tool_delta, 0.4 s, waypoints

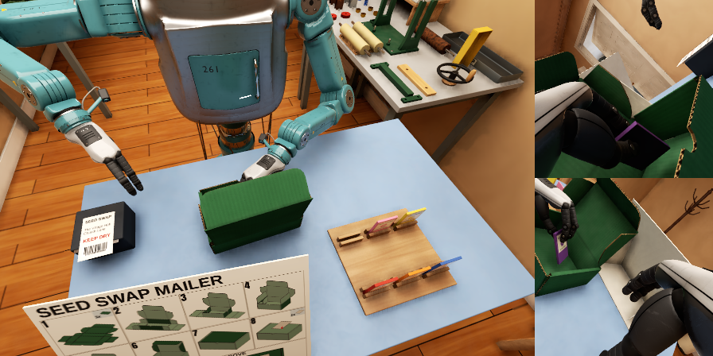R -326 485 342, 15 98 -15, 68 -21 -70, 91, tips 15 -6 124, 21 99 125, 4 100 126. L -59 582 331, -36 79 -49, 47 61 64, 1, tips 15 -39 124, 20 -55 125, 5 -55 125. Base. Camera 667, 0 82 57, 100 0 0

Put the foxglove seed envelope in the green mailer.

R500500500500500500501t500500500i500500500m501499500 L500513523489500500501t500501500i500499500m500499500 B500500500
